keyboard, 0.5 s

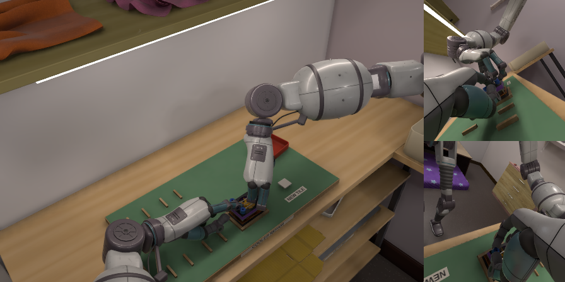R 96 737 667, -1 100 0, -26 0 -97, 0, tips 24 46 132, 30 72 135, 9 55 79. L -17 774 615, 47 79 38, -61 61 -51, 0, tips 45 -95 117, 40 -136 149, 8 -50 80. Base. Camera 799, -2 63 78, 100 3 0

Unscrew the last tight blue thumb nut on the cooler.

R> a1 s1 q11 thumb 1 1 0
